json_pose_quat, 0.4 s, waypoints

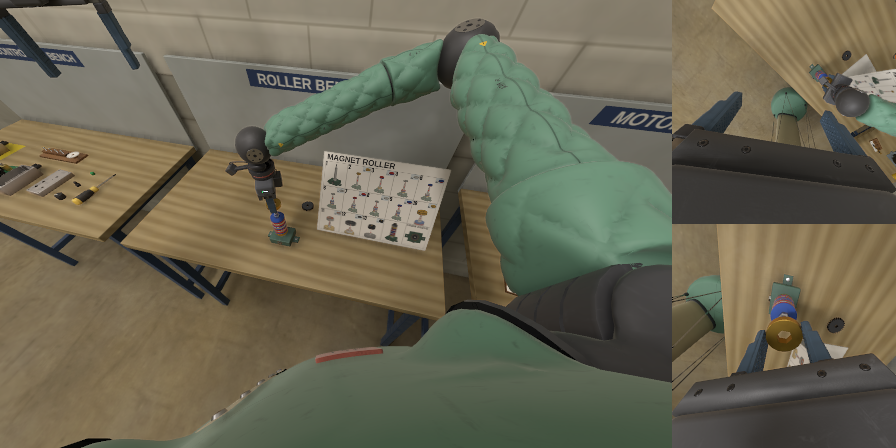R 657 23 199, 0 1 -100, 99 -11 0, 47. L 686 237 589, 0 0 -100, 0 -100 0, 110. Base. Head -18 53. Camera 137 -20 732, 57 -19 -80, -31 -95 0
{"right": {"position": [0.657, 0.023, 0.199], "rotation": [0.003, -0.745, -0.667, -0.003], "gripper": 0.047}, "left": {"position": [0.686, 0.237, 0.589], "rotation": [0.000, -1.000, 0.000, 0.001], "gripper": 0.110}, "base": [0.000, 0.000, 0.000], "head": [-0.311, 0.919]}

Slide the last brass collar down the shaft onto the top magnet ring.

{"right": {"position": [0.656, 0.024, 0.195], "gripper": 0.037}, "left": {"position": [0.686, 0.237, 0.590]}}
